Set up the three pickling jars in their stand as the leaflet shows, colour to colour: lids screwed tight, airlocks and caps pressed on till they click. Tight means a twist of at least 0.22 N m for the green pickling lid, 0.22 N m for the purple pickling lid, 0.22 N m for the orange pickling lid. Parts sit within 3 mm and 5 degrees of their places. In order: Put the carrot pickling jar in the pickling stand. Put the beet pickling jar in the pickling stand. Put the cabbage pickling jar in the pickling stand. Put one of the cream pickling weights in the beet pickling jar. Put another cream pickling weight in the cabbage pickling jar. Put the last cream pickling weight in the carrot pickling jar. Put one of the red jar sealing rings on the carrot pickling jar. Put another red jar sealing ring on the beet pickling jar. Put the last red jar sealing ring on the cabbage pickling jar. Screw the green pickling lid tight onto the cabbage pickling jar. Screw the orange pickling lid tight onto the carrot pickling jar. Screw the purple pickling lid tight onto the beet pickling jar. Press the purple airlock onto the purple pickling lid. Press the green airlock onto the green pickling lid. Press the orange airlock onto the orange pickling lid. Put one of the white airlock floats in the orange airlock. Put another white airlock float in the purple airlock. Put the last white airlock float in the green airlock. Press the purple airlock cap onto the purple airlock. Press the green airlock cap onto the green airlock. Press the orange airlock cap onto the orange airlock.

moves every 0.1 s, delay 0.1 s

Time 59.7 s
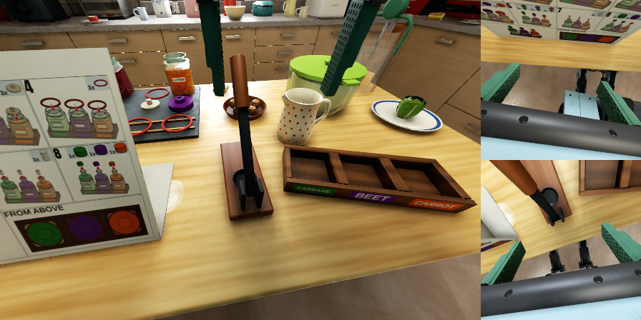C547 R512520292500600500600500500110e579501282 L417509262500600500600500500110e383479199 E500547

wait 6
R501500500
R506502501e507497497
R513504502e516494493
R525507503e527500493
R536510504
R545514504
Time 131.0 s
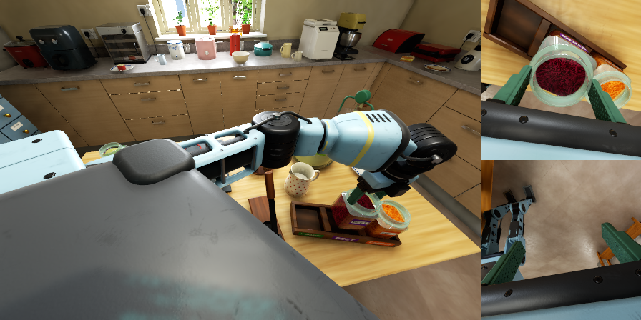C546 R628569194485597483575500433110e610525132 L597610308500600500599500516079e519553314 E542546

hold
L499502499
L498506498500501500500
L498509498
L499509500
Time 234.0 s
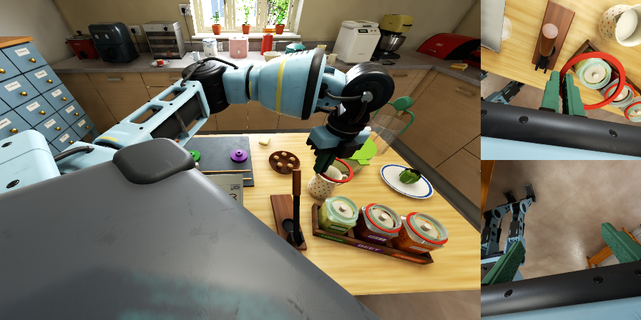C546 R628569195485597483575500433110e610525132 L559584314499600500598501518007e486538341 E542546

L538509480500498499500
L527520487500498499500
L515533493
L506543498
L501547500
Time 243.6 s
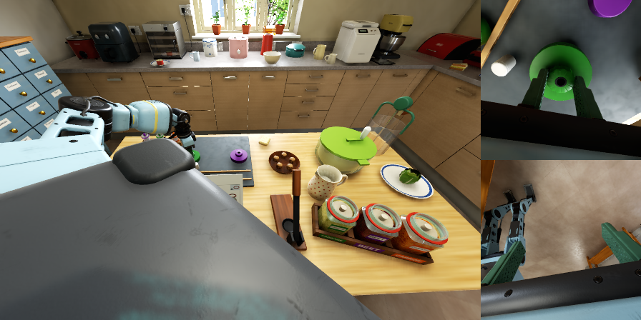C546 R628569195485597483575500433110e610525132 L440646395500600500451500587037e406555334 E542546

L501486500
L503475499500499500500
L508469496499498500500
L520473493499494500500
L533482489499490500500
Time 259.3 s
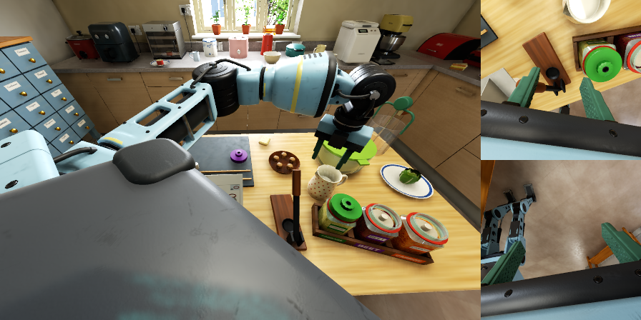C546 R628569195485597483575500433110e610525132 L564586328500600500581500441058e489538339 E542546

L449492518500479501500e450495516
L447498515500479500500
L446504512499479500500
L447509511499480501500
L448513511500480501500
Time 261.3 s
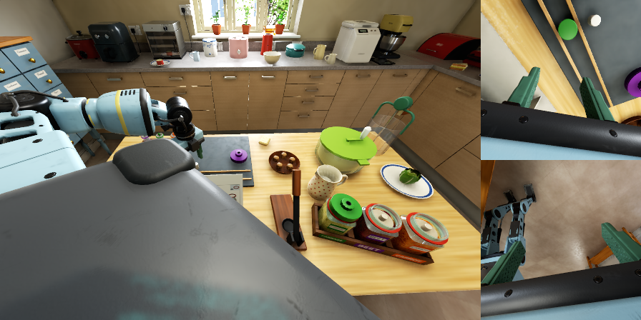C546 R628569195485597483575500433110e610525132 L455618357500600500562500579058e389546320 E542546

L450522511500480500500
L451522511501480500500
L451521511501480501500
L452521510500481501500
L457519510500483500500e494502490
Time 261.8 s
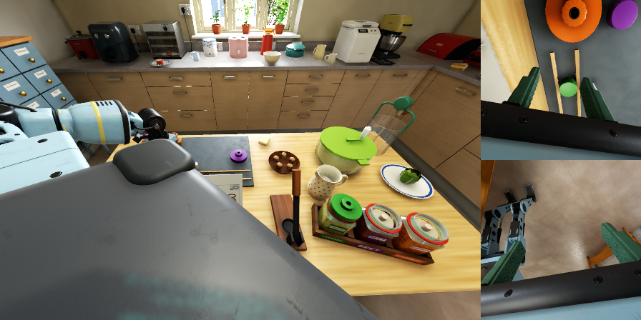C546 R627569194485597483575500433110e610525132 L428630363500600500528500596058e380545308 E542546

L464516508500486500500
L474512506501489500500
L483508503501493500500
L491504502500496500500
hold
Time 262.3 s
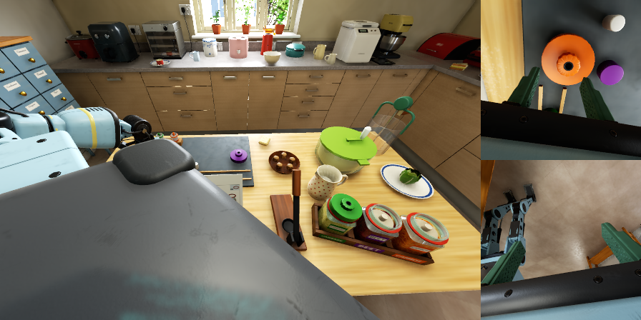C546 R628569194485597483575500433110e610525132 L413637366500600500507500600058e379546305 E542546

hold
hold
hold
L499504503
L497509505
L496515506
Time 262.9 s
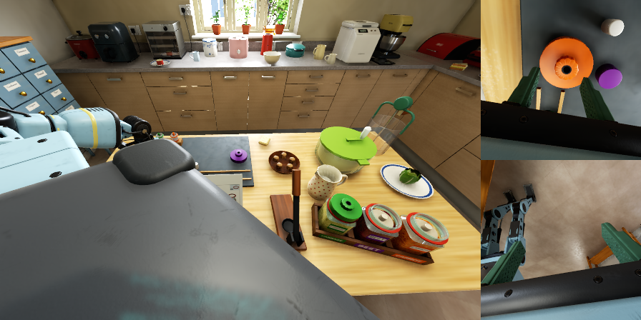C546 R628569195485597483575500433110e610525132 L412638367500600500507500600058e379546306 E542546

L497518505
L498515504
L500510501
L500505500
hold
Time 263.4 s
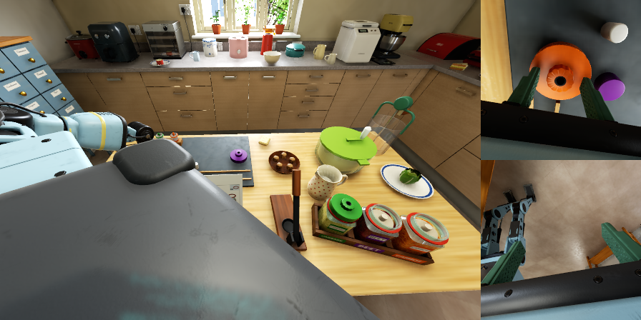C546 R628569194485597483575500433110e610525132 L411645369500600500507500600058e382547310 E542546

hold
L500500500500500500470
hold
hold
hold
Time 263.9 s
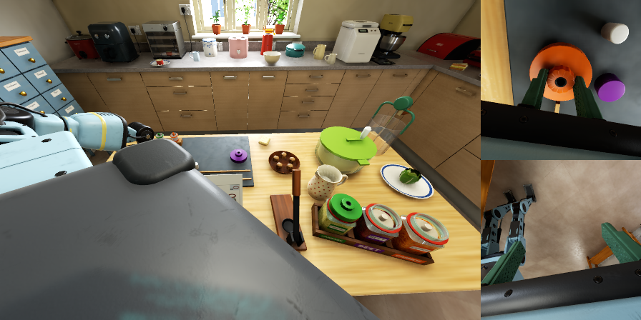C546 R628569194485597483575500433110e610525132 L411646369500600500507500600037e382547311 E542546

hold
hold
L500496500
L500490500
L500482499
L501475499
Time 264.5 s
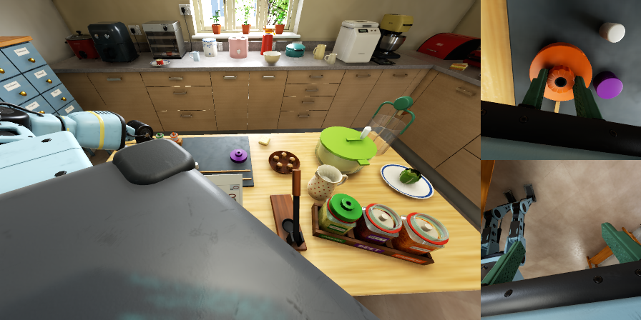C546 R628569194485597483575500433110e610525132 L411643369500600500507500600037e381546310 E542546

L501475500e493500488
L500478500
L500485500
L500491500
L501496500
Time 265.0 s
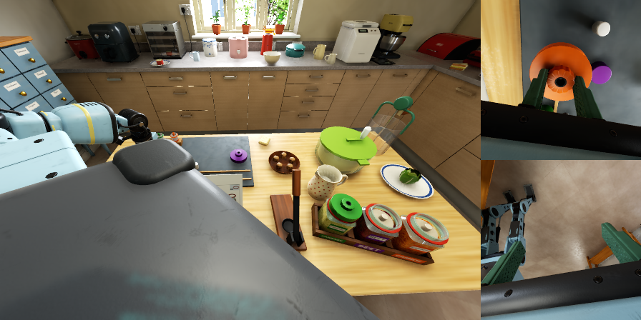C546 R628569194485597483575500433110e610525132 L411632369500600500507500600037e378546304 E542546

hold
hold
hold
B502498499
B507493494
B513485488
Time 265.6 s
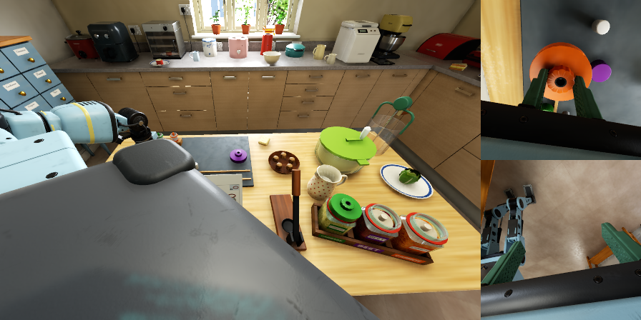C546 R628569194485597483575500433110e610525132 L411631369500600500507500600037e378545304 E542546

B520478483
L503498500 B525472479
B529468476
B530467475
B529468475
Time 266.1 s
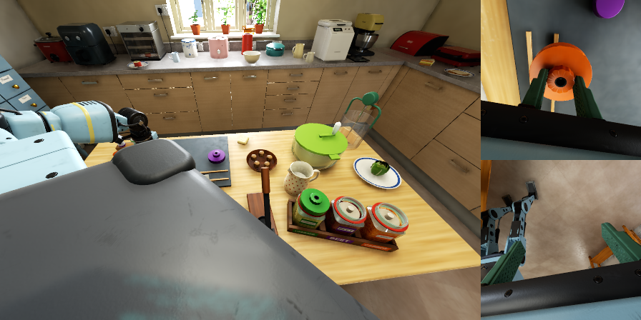C546 R628569194485597483575500433110e608525133 L411631369500600500507500600037e375545303 E542546

B526471477
B522475481
B517482485
B510489491
hold
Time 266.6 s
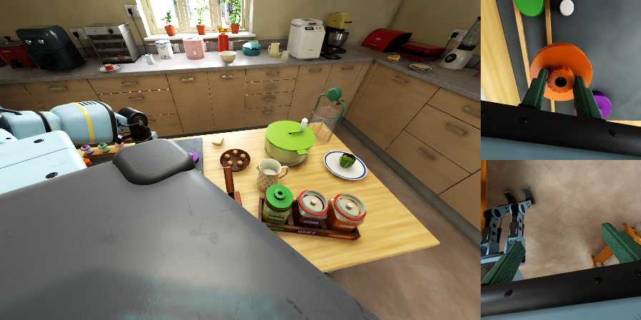C546 R627569195485597483575500433110e609525132 L410631369500600500507500600037e376545304 E542546

hold
hold
hold
hold
hold
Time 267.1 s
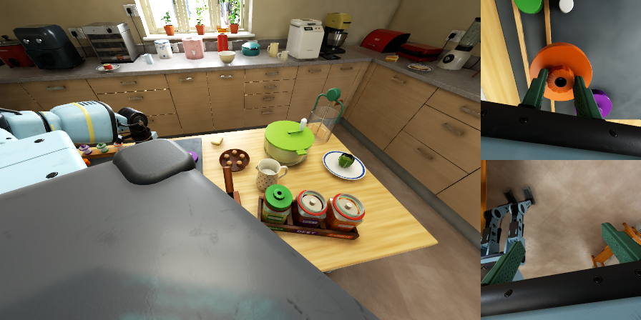C546 R628569194485597483575500433110e610525132 L411631369500600500507500600037e378545304 E542546

hold
hold
E496499
E479497
E455494
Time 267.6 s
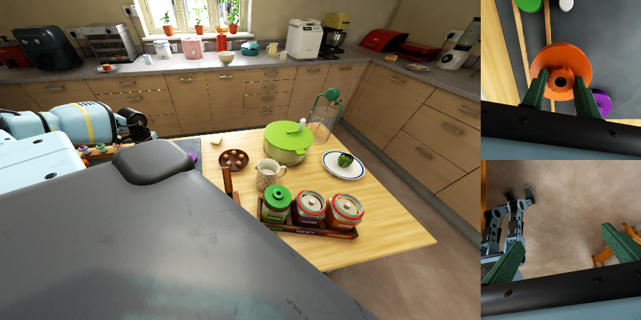C546 R628569196485597483575500434110e611525133 L410631368500600500506500600037e377545303 E541546

E438492
E442493
hold
hold
hold
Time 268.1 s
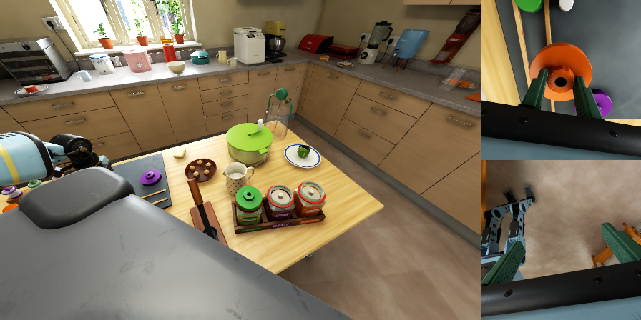C544 R632570228490597480589500455110e631526163 L377632339500600500480500598037e362546268 E527544

hold
hold
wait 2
L506498501500498500500
L515497502500494500500
L528494503500489500500
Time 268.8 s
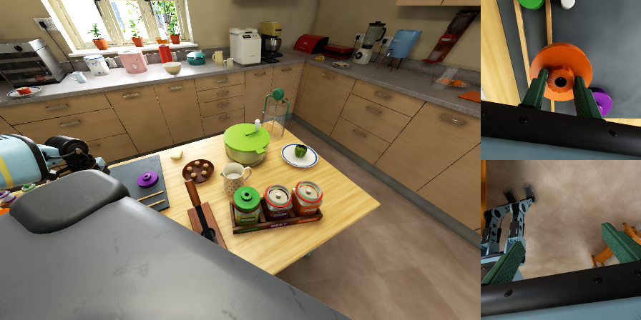C544 R632570229490597480590500456110e632526164 L377631338500600500477500597037e362546267 E526544

L539491505500485500500
L547489506499482500500
L552489506499480500500
L553488506500479500500
L553488506500479500500
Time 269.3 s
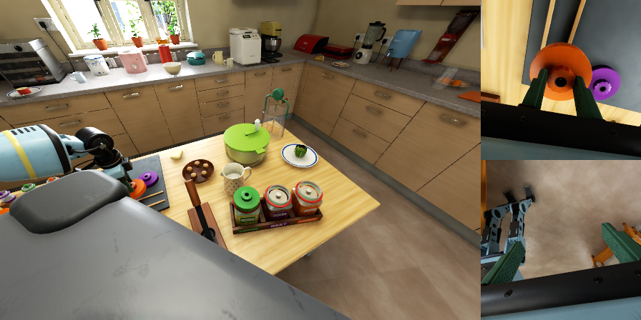C544 R632570229490597480590500456110e632526164 L401626341500600500448500585037e364546275 E526544

L553488506500479500500
L553488506499479500500
L553488507500479500500
L553488507500479500500
L553488506500480500500
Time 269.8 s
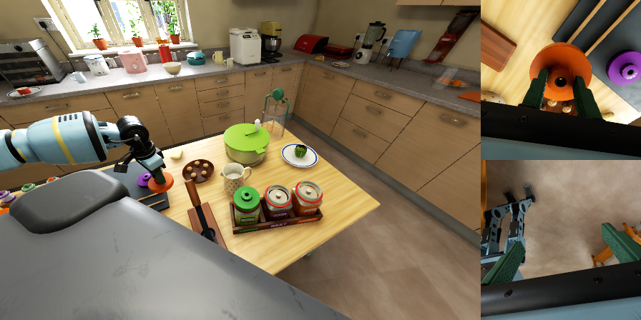C544 R632570229490597480590500456110e632526164 L430619344500600500419500559037e371548291 E526544

L554488506500479500500e528499537
L553488506500479500500e531496536
L552487507500479500500
L552489505500479500500
L553490503500479500500
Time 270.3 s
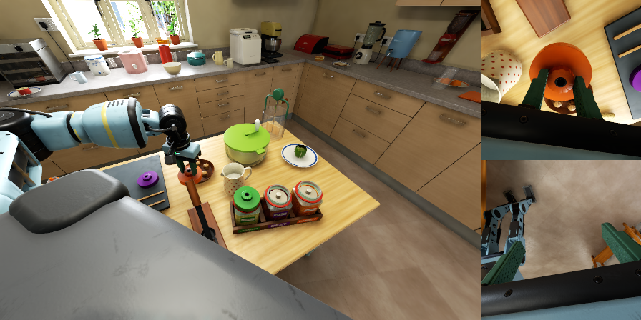C544 R632570230490597480590500456110e632526164 L458613347500600500403500523037e387548311 E526544

L554490501500479499500
L554490500500479500500e542495526
L553491496500479500500e544494523
L553493493500479500500
L553495491500479500500
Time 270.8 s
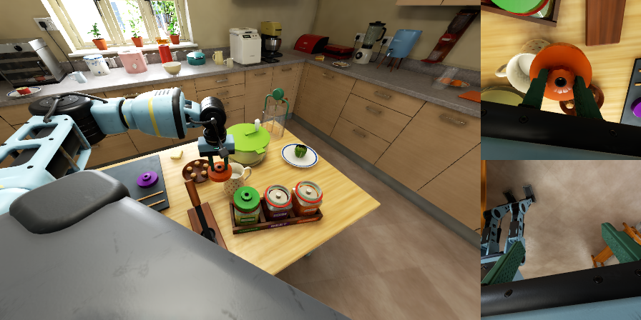C544 R632570229490597480590500456110e632526164 L487608346500600500401500484037e409546326 E526544

L553498490500479500500
L553498490501480500500
L553498490500480500500
L554500490500479500500e551498504
L554501490500479499500
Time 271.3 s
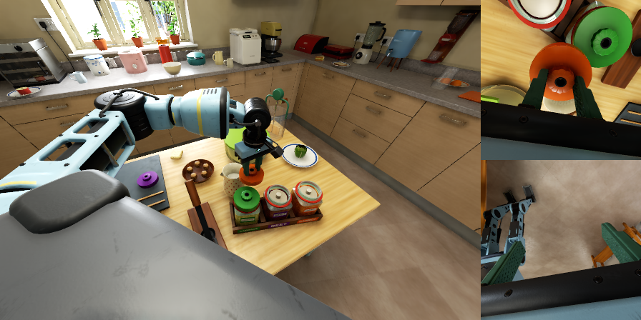C544 R632570229490597480590500456110e632526164 L517607340500600500415499447037e436547332 E526544

L553500490501479500500
L553500491501480500500
L553501491500480500500
L553502490500479499500
L552502490501480499500
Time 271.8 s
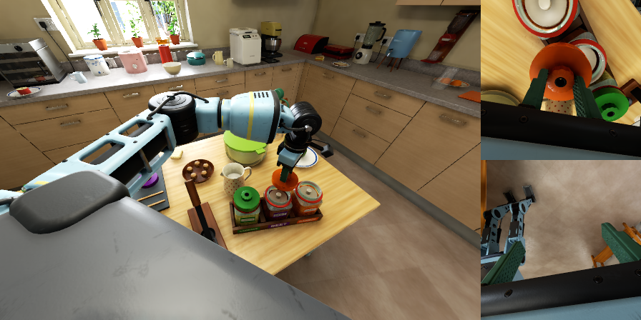C544 R632570229490597480590500456110e632526164 L546607334500600499442499419037e465547330 E526544

L549501491501481500500
L542501492500484500500
L533501494500487499500
L523501497501491499500
L514500498501495500500
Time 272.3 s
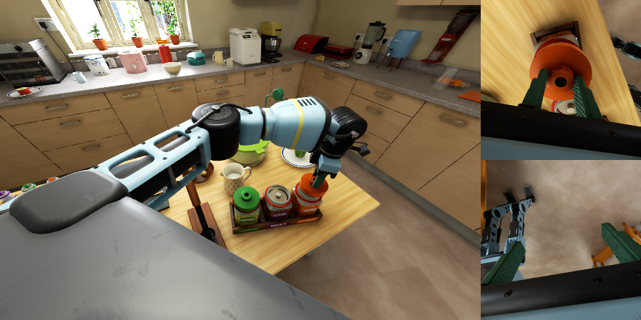C544 R632570229490597480590500456110e632526164 L568608329500600500469500405037e490549319 E526544

L506500499500498500500
hold
hold
hold
L496502502
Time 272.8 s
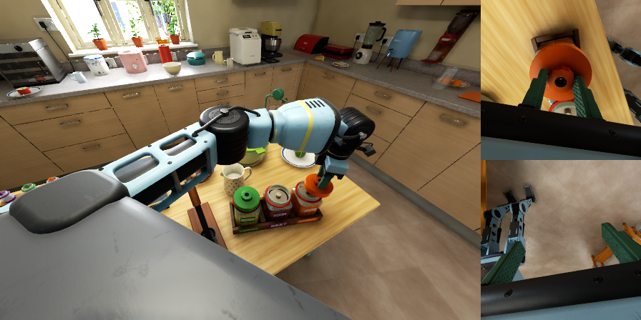C544 R632570229490597480590500456110e632526164 L571608329500600500472500404037e494549316 E526544

L492505503
L489508503
L490510503
L494510502
L498509500
